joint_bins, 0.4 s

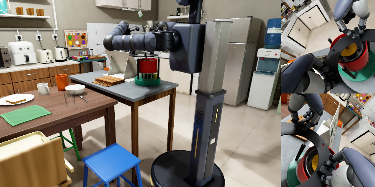R joints 102 32 -86 114 -108 86 -100, 499 -52 1087, -8 4 -100, 100 6 -8, 6, tips 15 34 125, 25 55 126, 7 55 125, -10 43 56, -22 42 51. L joints 85 35 -66 88 90 -79 -4, 574 95 1085, -9 3 -100, -54 84 8, 6, tips 16 -36 124, 22 -57 126, 4 -57 125, -12 -51 122, -28 -54 109. Torso joints 696. Base. Camera -717 941 1248, 77 -55 -32, -58 -81 0

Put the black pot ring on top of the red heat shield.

121 157 126 113 127 114 93 0 128 128 128 128 128 128 128 128 128 128 128 128 128 128 128 135 80 118 70 123 137 110 0 128 128 128 128 128 128 128 128 128 128 128 128 128 128 128 128 128 128 128
